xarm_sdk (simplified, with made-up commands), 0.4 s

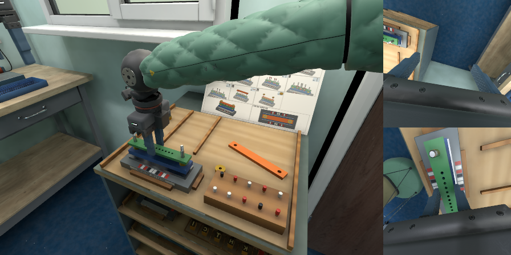R 648 81 93, 0 0 -100, 100 -8 0, 30. L 589 404 324, 0 0 -100, 0 100 0, 110. Base. Camera 309 -170 431, 76 32 -56, 37 -93 -3
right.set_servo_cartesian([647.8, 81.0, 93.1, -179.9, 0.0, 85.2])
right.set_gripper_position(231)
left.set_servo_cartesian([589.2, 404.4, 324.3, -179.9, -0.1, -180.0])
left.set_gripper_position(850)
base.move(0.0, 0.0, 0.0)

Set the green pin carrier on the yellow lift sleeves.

right.set_servo_cartesian([647.8, 80.8, 92.7, -179.9, 0.0, 85.3])
right.set_gripper_position(324)
left.set_servo_cartesian([589.3, 404.4, 324.3, -179.9, -0.1, -180.0])
